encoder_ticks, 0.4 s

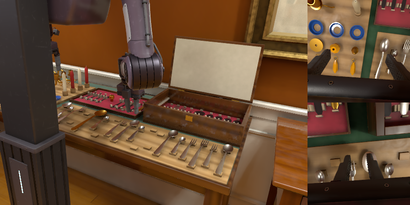R joints -16 19 -37 108 9 -78 32, 316 -101 69, 14 -3 -99, -1 -100 3, 30. L joints -27 -4 18 131 37 -97 -52, 295 363 205, 14 5 -99, 3 -100 -5, 110. Torso joints 918. Base. Camera -560 -612 495, 85 40 -36, 44 -90 5
1861,2267,1629,3273,2154,1165,2415,30,1745,2005,2250,3537,2472,944,1452,110,918,0,0,2048

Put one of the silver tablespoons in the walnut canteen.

1719,2394,1602,3390,2176,1228,2475,30,1746,2007,2249,3536,2472,943,1453,110,918,0,0,2048
